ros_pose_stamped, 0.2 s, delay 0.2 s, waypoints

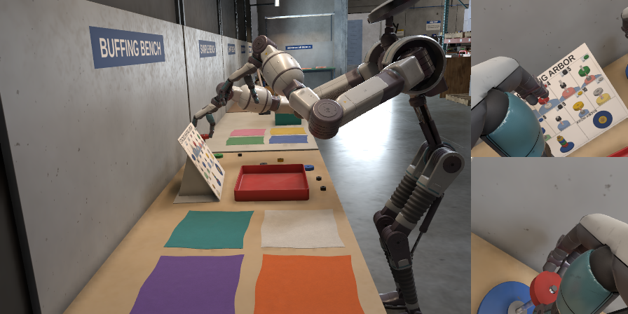R 1007 -152 172, 3 -2 -100, 100 0 3, 45, tips 21 23 153, 30 89 155, 6 90 154. L 776 151 376, 0 0 -100, -100 0 0, 119, tips 22 14 152, 30 -130 154, 6 -130 154. Base. Camera 615 2005 586, 10 -96 -24, -99 -9 -5
right_pose: {position: {x: 1.0067, y: -0.1523, z: 0.1718}, orientation: {x: 0.707, y: 0.707, z: 0.003, w: 0.019}}
right_gripper: {position: 0.0455}
right_thumb: {thumb_x: 0.0210, thumb_y: 0.0233, thumb_z: 0.1533}
right_index: {index_x: 0.0302, index_y: 0.0887, index_z: 0.1545}
right_middle: {middle_x: 0.0056, middle_y: 0.0897, middle_z: 0.1541}
left_pose: {position: {x: 0.7764, y: 0.1508, z: 0.3756}, orientation: {x: -0.707, y: 0.707, z: 0.001, w: 0.001}}
left_gripper: {position: 0.1190}
left_thumb: {thumb_x: 0.0216, thumb_y: 0.0136, thumb_z: 0.1519}
left_index: {index_x: 0.0299, index_y: -0.1296, index_z: 0.1536}
left_middle: {middle_x: 0.0058, middle_y: -0.1301, middle_z: 0.1545}
base: {forward: 0.0000, left: 0.0000, turn_left: 0.000}

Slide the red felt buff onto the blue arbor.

right_pose: {position: {x: 1.0066, y: -0.1522, z: 0.1674}, orientation: {x: 0.707, y: 0.707, z: 0.009, w: 0.020}}
right_gripper: {position: 0.0310}
right_thumb: {thumb_x: 0.0219, thumb_y: 0.0411, thumb_z: 0.1504}
right_index: {index_x: 0.0297, index_y: 0.0803, index_z: 0.1526}
right_middle: {middle_x: 0.0052, middle_y: 0.0839, middle_z: 0.1528}
left_pose: {position: {x: 0.7768, y: 0.1501, z: 0.3753}, orientation: {x: -0.707, y: 0.707, z: 0.000, w: 0.000}}
base: {forward: -0.0008, left: 0.0001, turn_left: 0.000}
